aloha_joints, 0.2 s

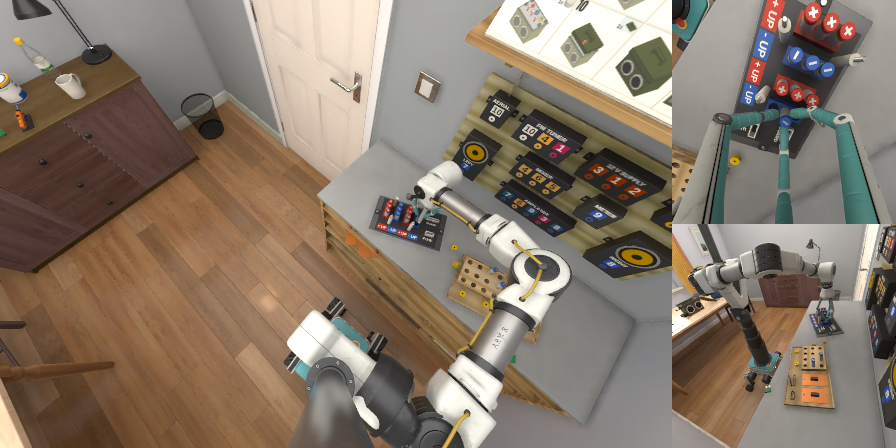R joints 101 6 -114 82 101 -69 61, 621 64 67, 2 -2 -100, 98 20 2, 19, tips 0 -15 199, 15 8 199, -14 8 199. Torso joints 363. Base. Camera 51 34 1045, 31 26 -92, 63 -77 0
[1.760, 0.113, -1.990, 1.437, 1.765, -1.210, 1.063, 0.11, 0.000, -0.015, 0.199, 0.015, 0.008, 0.199, -0.014, 0.008, 0.199, 0.363, 0.000, 0.000, 0.000]

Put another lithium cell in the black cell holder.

[1.760, 0.112, -1.990, 1.437, 1.764, -1.210, 1.064, 0.13, 0.000, -0.018, 0.199, 0.015, 0.010, 0.199, -0.015, 0.009, 0.199, 0.363, 0.000, 0.000, 0.000]
